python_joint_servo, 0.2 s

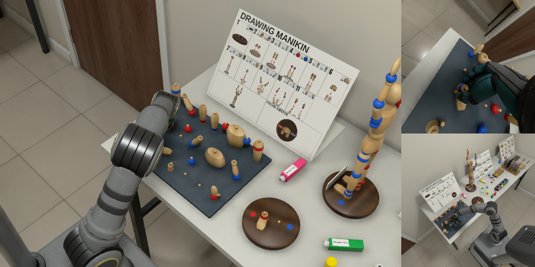R joints 11 29 43 105 -4 39 -48, 421 220 827, -7 -27 -96, 22 93 -27, 28, tips 13 19 104, 20 60 105, 6 60 105. Torso joints 450. Base. Camera -96 -493 1885, 46 47 -76, 71 -70 -1
arm.servo_j([0.190, 0.502, 0.743, 1.834, -0.075, 0.685, -0.834])
arm.gripper.move(0.028)
arm.move_thumb(0.013, 0.019, 0.104)
arm.move_index(0.020, 0.060, 0.105)
arm.move_middle(0.006, 0.060, 0.105)
torso.move(0.450)
base.move(0.000, 0.000, 0.000)

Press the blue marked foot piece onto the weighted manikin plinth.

arm.servo_j([0.187, 0.502, 0.740, 1.835, -0.079, 0.687, -0.832])
arm.gripper.move(0.022)
arm.move_thumb(0.013, 0.022, 0.104)
arm.move_index(0.020, 0.056, 0.105)
arm.move_middle(0.006, 0.056, 0.105)
